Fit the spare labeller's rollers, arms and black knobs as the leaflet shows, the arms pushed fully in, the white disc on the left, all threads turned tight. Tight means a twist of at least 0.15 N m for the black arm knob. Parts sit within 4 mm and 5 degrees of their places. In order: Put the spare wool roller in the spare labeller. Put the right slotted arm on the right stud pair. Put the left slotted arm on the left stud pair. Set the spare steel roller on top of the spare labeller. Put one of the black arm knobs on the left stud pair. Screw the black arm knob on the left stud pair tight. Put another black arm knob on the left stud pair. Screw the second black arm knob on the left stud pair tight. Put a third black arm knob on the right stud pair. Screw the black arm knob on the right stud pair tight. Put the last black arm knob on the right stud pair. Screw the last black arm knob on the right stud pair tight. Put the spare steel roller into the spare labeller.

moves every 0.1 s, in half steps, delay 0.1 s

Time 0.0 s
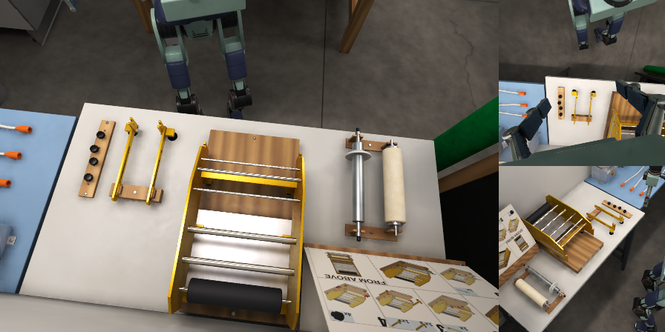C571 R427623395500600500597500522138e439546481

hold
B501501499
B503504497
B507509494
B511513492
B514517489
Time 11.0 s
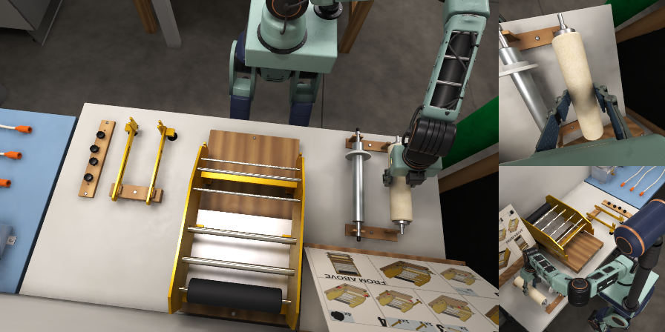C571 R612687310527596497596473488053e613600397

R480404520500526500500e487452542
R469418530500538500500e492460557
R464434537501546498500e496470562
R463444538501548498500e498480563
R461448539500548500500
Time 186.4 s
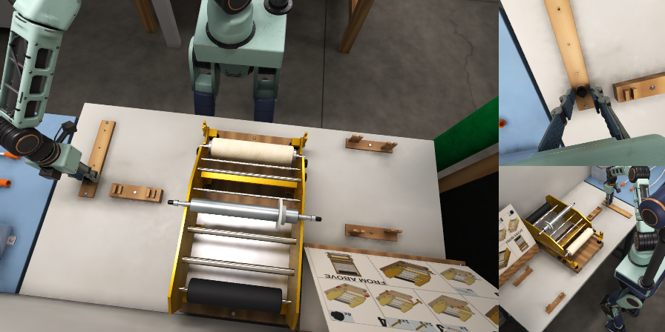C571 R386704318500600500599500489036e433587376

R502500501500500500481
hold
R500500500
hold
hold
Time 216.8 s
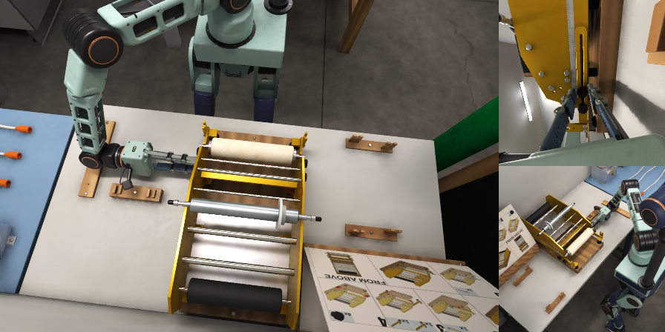C571 R465694323599499487495589455030e425619366

R500502500387500513500
R500500500387500513500
R502500501387500513500
R502500501386500514500
R500500500386500514500
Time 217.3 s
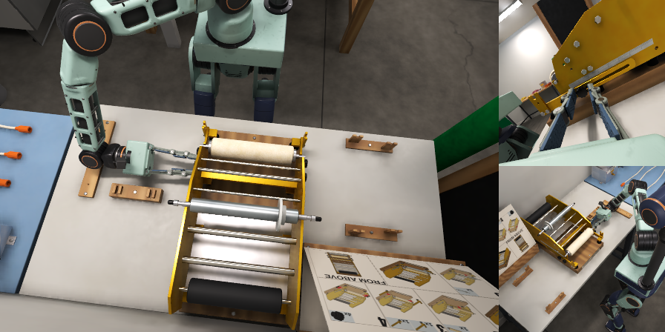C571 R465694323599499487487502401030e417622376

R500500500387500513500
R500502500388500511500e476526541
R500500500387500513500
R500500500389500514500
R500500500387500513500
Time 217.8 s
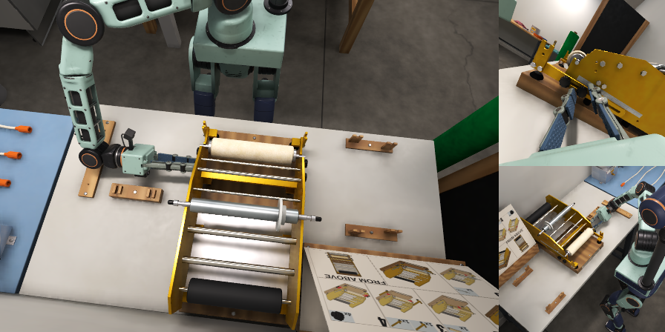C571 R465694323599499487492418444030e412627385

R500500500388500511500e481538545
R500500500387500513500
R500500500389502514500
R500500500385502512500
R500500500397500512500
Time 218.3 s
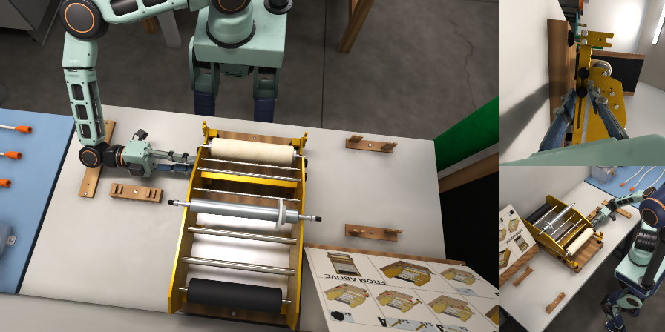C571 R465694323599499487506416555030e407639398

R498500499435500508500
R500500500476500504500
hold
hold
R500500500549500494487
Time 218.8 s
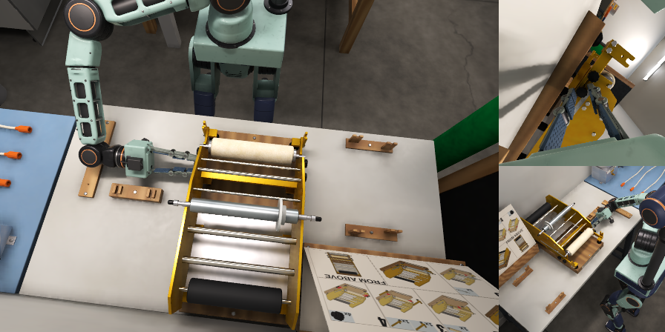C571 R465694323599500487510436576030e406642401

R500500500596500488500
R500500500613500487500e508458465
R500500500613500487500
R500500500613500487500
R500500500613500487500
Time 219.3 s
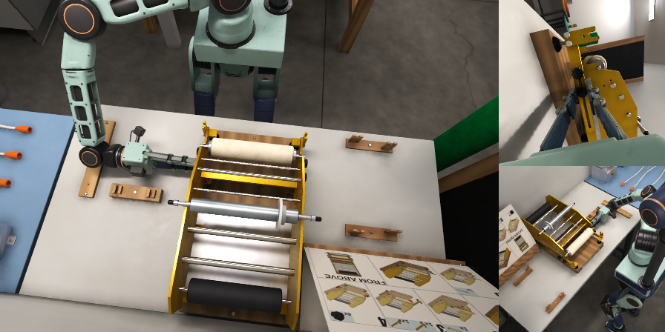C571 R465694323599499487499400498023e408634393

R500500500616498487490
R500500500613498487500
R500500500613500487500
R497500501612500489500
R497500501613498487500e523482465
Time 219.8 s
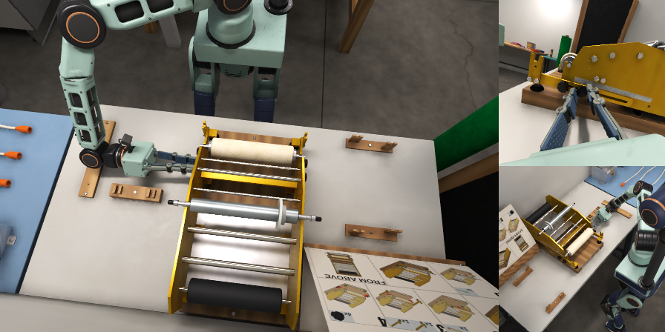C571 R465694323599499487488456411023e414625381

R497500501613500487500
R497498501613500487500
R497498501613498487500
R497498501613498487500
R497498501613500487500
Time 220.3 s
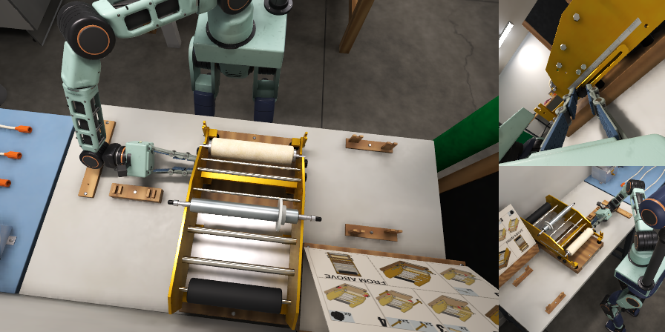C571 R465694323599499487491566426023e422620369

R497498501616500487500
R497498501603500488500
R497498501565500492500
hold
R497498501504500500500
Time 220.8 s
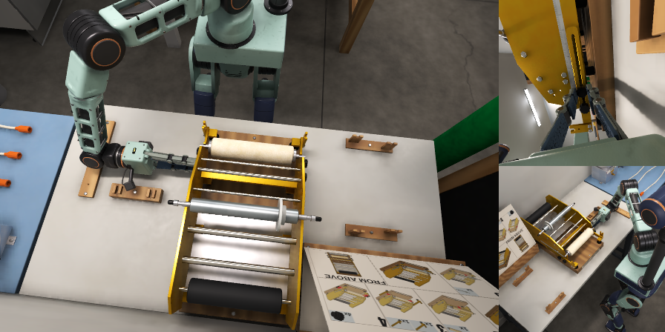C571 R465695323599499487499599489023e427619364

hold
hold
R500500500500500500500
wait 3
R498500499452500505510
R497498501403500511506
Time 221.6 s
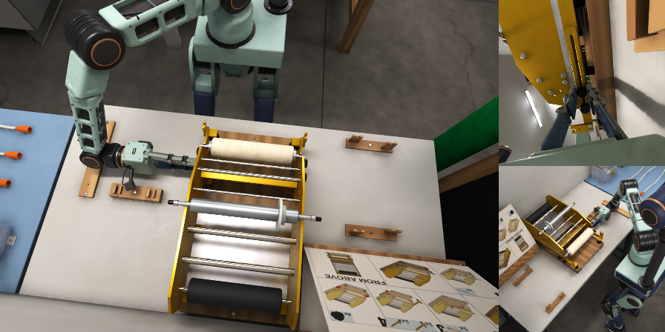C571 R465695323599499487497597476024e426619364

R497498501387500513500
R500500500387500513500
R500502500386500514500
R500500500384500513500
R500500500385500512500
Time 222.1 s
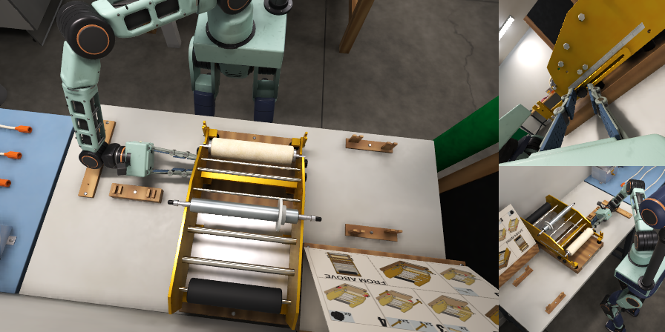C571 R465694323599500487488523403029e419621373

R498502499387500513500
R498500499386500514500
R500498500387500513500
R502500501387500513500e473526545
R499500502393500512500
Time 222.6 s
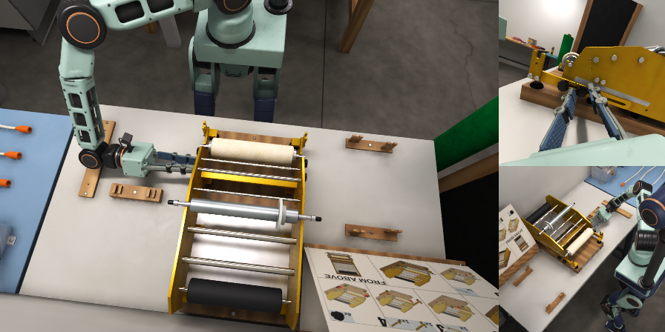C571 R465694323599500487491425435029e413626384

R497500501434500507500
R498502499479500503500
hold
R502500501
R502500501508500498488
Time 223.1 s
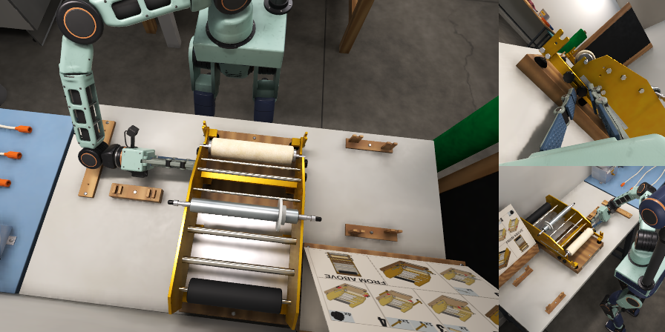C571 R465694323599500487495408460029e411629387

R500500500549500494500
R500500500592500490500
R500500500610500488500
R500500500610500488500
R500500500475500503500
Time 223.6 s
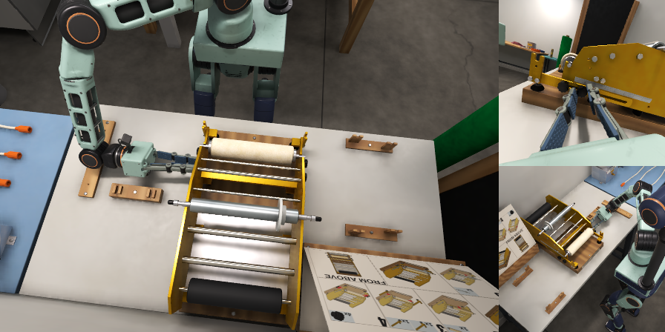C571 R465694323599499487487463408023e415624379

R500500500428500508490
hold
hold
hold
R500500500538500496500
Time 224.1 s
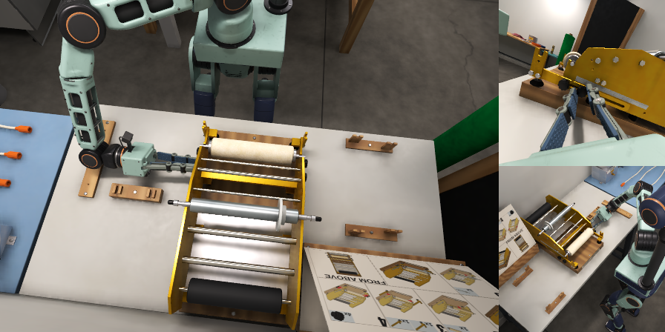C571 R465694323599499487490436424023e414625381

R500500500576500492500
R500500500592500490500
R500500500586500491500
R500500500554500494500
hold
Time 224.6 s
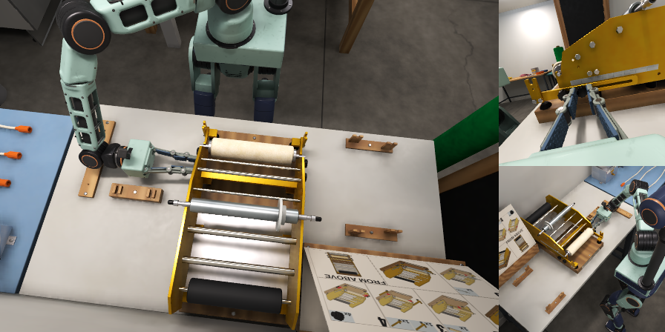C571 R465694323599499487487498401023e418622375

R500500500507500500500
hold
R500500500504500500510
R500500500503500499506
hold
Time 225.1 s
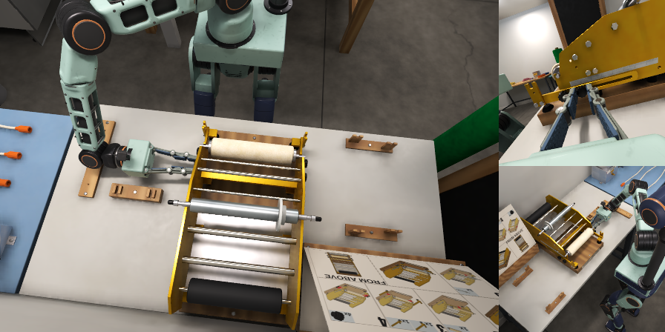C571 R465694323599500487487500401029e418622375

hold
R496500500
R476496504502500501500
R458488506502500504500
R456462505502500516500
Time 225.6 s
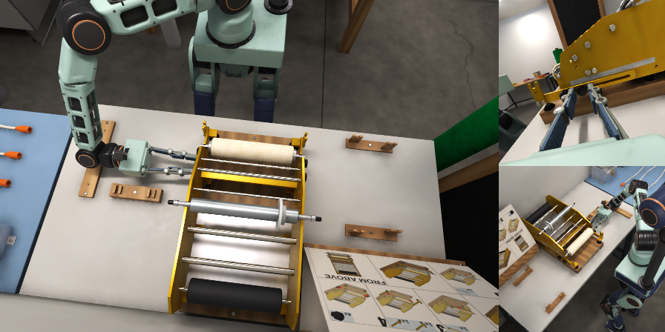C571 R461694323599500487487501401029e418622375

R467434503502498530500
R478410500503498543500
R488400497506496549500e564336527
R500402488507496552500
R514406475506498554500
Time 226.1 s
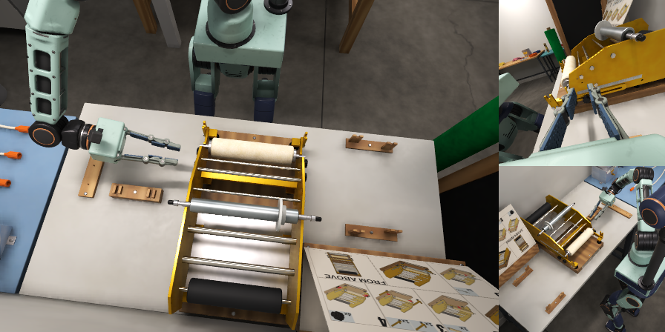C571 R455670323591540490488501401029e431583381

R530416465504498553500
R543422456504498553500
R550426449506500554500
R555428445506500554531
R563436443504500553500
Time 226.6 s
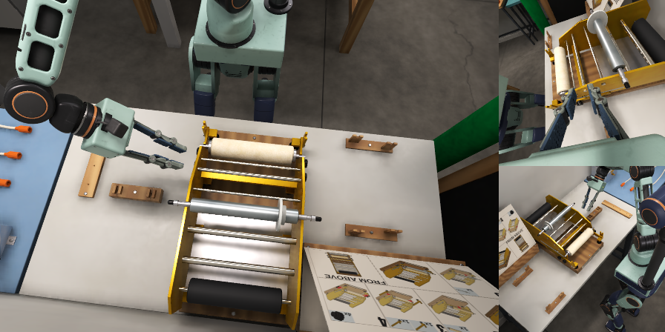C571 R466649311559580494488501401031e463557386

R571446441504500550500
R580462442504500545500
R585474443503500540500
R587484442502500537500
R588488445502500534500
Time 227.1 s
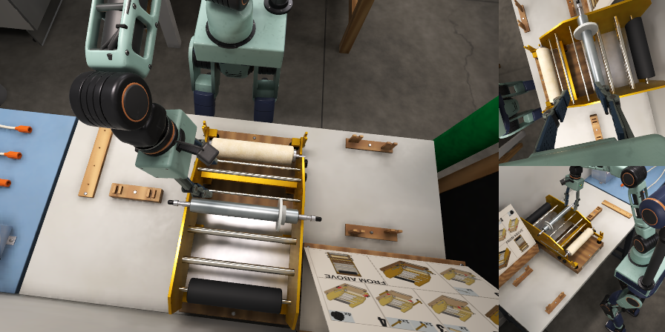C571 R488639295520598498489500401060e482554382

R579494451502502530500
R564494460501502524500
R546496473501500517500
R527498484501500510500
R512500493
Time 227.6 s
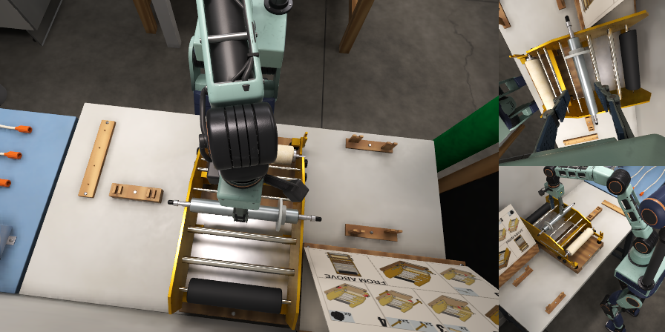C571 R504637285500600500488500401060e492559373

hold
hold
hold
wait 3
R495522497
R493544493500498500486
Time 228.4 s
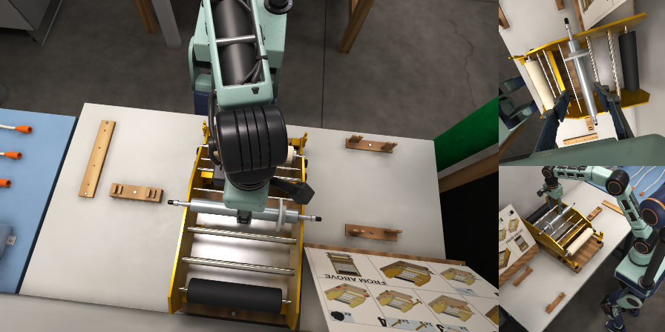C571 R504638285500600500488500401060e493560371

R495558492
R497562493
R498560499e490510489
R500554500
R500538500
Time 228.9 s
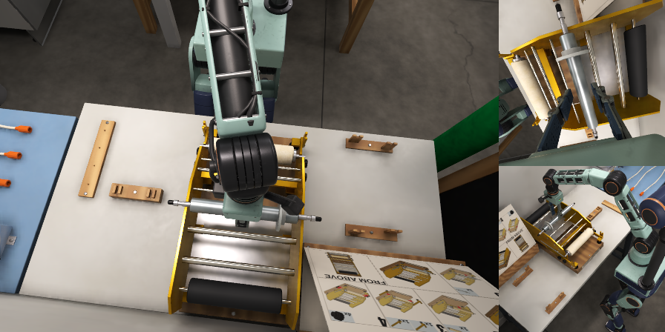C571 R503654283500600500489500401046e492563367

R502524501
R500512500
hold
hold
R500498500500500500479
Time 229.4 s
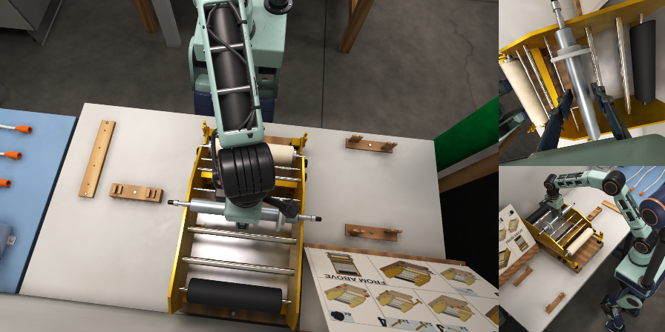C571 R503658283500600500489500401046e492563367

hold
hold
hold
hold
hold
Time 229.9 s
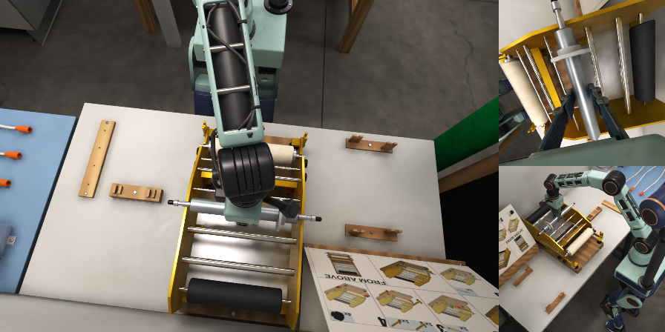C571 R503658283500600500489500401032e492563367

hold
R500500500500500500490
hold
hold
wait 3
Re511498502
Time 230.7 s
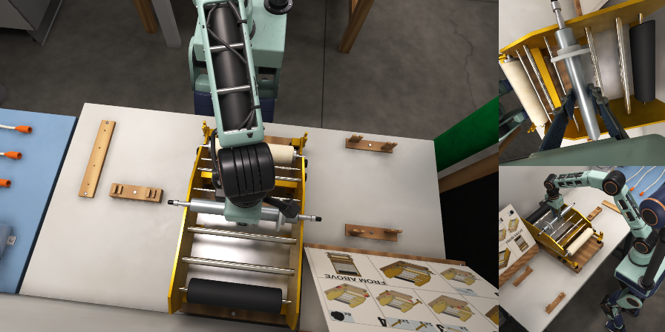C571 R503658283500600500489500401031e492563367

Re519498503
R501496503e521496504
R502478508e519490515
R501456520e513480528
R505448548e504462553
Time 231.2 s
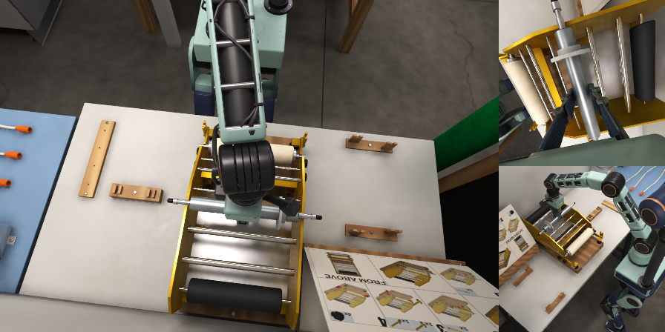C571 R503654285500600500489500401031e496561370

R507456578498502499500e499452575
R509476596e499452587
R510494602500500500500
R512504603
R511504605500500500500
